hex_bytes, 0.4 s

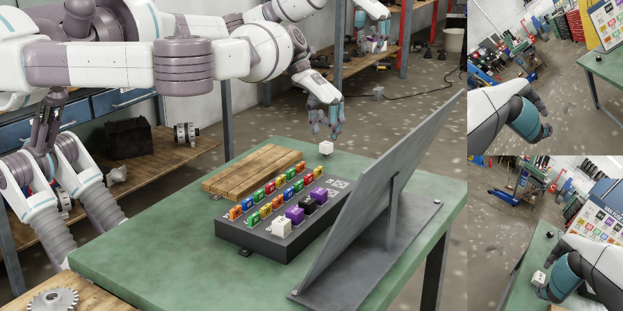R 220 547 1326, 1 100 0, 67 -1 -74, 24, tips 22 27 153, 22 89 155, 8 54 93. L 410 401 1638, 0 100 -1, -78 1 62, 8, tips 21 -38 153, 24 -78 155, 9 -55 92. Base. Camera 620, -2 42 91, 100 5 0

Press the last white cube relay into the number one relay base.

7E88598B781980C803CDA800800800800800800800800800800800800800800800EFD800800800800800800800800800800800800
